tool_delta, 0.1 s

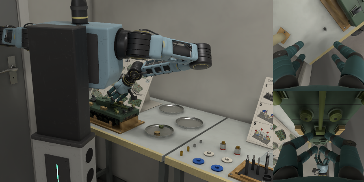R -113 544 1601, -52 74 44, -65 0 -76, 25, tips 19 -19 130, 19 22 131, -19 10 127, -19 -9 127. L -362 539 1778, -1 100 0, 6 0 -100, 69, tips 19 43 131, 19 -43 131, -19 -43 131, -19 43 131. Base. Camera 1449, 0 30 95, 100 0 0

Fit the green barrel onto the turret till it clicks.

R507466463511506512527t500487501i500514500m500520504r500480504 L500500500500500500501t500501500i500499500m500499500r500501500 B500500500
